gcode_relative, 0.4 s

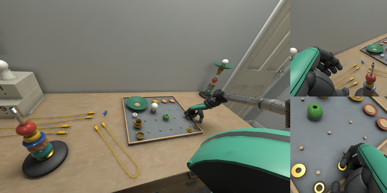R 286 -646 20, -27 27 -92, 96 7 -26, 19, tips 17 22 106, 17 70 107, 6 43 74, -10 40 66, -22 39 59. L 563 210 326, -22 -57 -79, -73 63 -26, 39, tips 15 -20 124, 21 -74 125, 4 -74 125, -12 -75 122, -28 -77 109. Base. Head -41 24. Camera 171 -60 476, 58 -60 -55, -64 -76 15

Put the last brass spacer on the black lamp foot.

T1 G91 G1 X8.5 Y14.6 Z0.0 A0.0 B0.0 C0.0 S20.1
T2 G91 G1 X0.0 Y0.0 Z0.0 A0.0 B0.0 C0.0 S39.1
